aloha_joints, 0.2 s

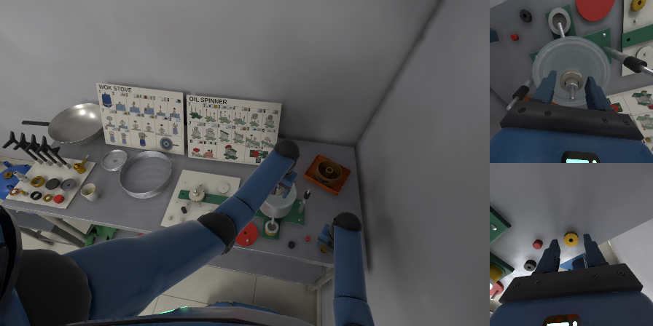R joints 4 0 83 0 -83 -162, 423 -242 34, 0 0 -100, -39 -92 0, 46. L joints -27 32 61 0 -93 0, 561 -32 166, 0 0 -100, 46 89 0, 56. Torso joints 835. Base. Camera 102 13 951, 58 10 -81, 17 -98 0
[-0.475, 0.554, 1.069, -0.001, -1.624, 0.000, 0.60, 0.077, -0.008, 1.447, -0.001, -1.441, -2.823, 0.49, 0.835, 0.000, 0.000, 0.000]

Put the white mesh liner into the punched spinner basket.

[-0.474, 0.549, 1.120, -0.001, -1.670, -0.010, 0.60, 0.077, -0.008, 1.447, -0.001, -1.441, -2.823, 0.49, 0.835, 0.000, 0.000, 0.000]
